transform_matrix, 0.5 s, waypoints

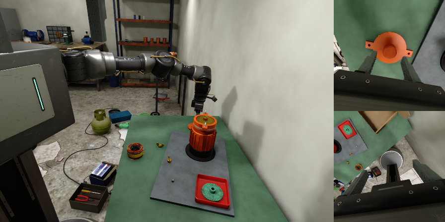R 452 -64 1354, 0 0 -100, 0 -100 0, 110. L 464 737 848, 0 0 -100, 19 -98 0, 60. Base. Camera 647 -216 1372, -33 83 -45, 92 39 4
right matrix: 1.000 0.000 0.000 0.452 0.000 -1.000 -0.001 -0.064 0.000 0.001 -1.000 1.354; gripper: 0.110
left matrix: 0.982 0.189 -0.004 0.464 0.189 -0.982 0.003 0.737 -0.004 -0.003 -1.000 0.848; gripper: 0.060
base: 0.000 0.000 0.000

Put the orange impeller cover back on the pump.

right matrix: 1.000 0.000 0.000 0.452 0.000 -1.000 0.000 -0.064 0.000 0.000 -1.000 1.354
left matrix: 0.982 0.189 -0.003 0.465 0.189 -0.982 0.004 0.738 -0.002 -0.005 -1.000 0.804
